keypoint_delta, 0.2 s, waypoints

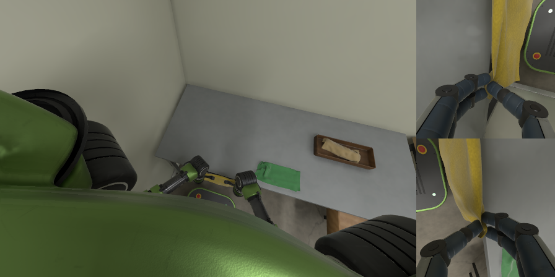R 178 936 138, 12 92 38, 27 -40 88, 0, tips 0 -11 144, 12 3 146, -12 5 146. L -35 936 203, 12 91 39, -26 40 -88, 0, tips 0 10 145, 12 -2 147, -12 -3 147. Base. Head 18 66. Camera 1805, 0 91 41, 100 0 0

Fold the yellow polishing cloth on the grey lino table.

R509511527493506482494509484t500505498i500495498m500495498 L509511528492507476495507486t500492496i500508496m500506497 B500500500
